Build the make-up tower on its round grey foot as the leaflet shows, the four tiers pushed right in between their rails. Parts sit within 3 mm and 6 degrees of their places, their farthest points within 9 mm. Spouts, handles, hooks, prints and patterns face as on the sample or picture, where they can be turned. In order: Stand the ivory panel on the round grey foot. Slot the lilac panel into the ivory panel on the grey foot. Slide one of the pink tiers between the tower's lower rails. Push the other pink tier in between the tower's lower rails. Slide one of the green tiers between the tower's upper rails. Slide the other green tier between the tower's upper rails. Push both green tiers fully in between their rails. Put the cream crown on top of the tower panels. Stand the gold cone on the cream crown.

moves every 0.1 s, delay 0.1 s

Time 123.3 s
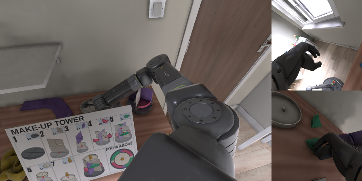C545 R465664361512598487510512599000t515537624i523551625m506552625r490540562l479540556e525576357 L343555227509599491534505594021t515471625i524435625m506435625r490460566l479461559e395506192 E448545

Rr500500497l500500498
R501497499
R501493499r500501497l500501498
R502485500500499500500
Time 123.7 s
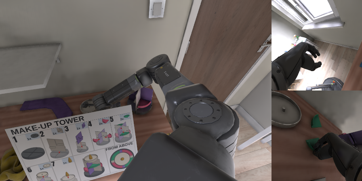C545 R465663361512598487510512599000t515537624i523551625m506551625r490540559l479540553e526575357 L343555227509599491534505594021t515471625i524435625m506435625r490460566l479461559e395506192 E448545

R505476502500496500500
R510468504500492500500r499501499l500501498e520480505
R517463508500486500500e531474505
R522461510501482500500
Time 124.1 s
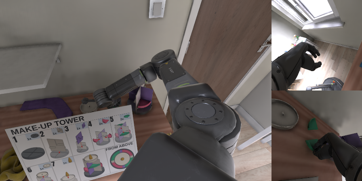C545 R469652362514598488499512599000t515537624i523551626m506551625r490542557l478541551e533568359 L343555227509599491534505594021t515471625i524435625m506435625r490460566l479461559e395506192 E448545

R524460511501480501500i499493497r500501499
R524460510501480501500
R524460511501480501500
R524460511501479501500
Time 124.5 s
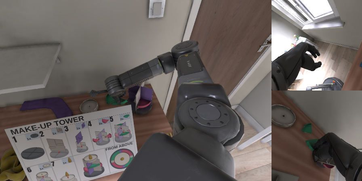C545 R478636367515599494472510596000t515537624i524551625m506551625r490542556l478542551e552559357 L343555227509599491534505594021t515471625i524435625m506435625r490460566l479461559e395506192 E448545

R524459511501479500500
R524460511501479500500
R524460511501480501500
R524462511501480501500
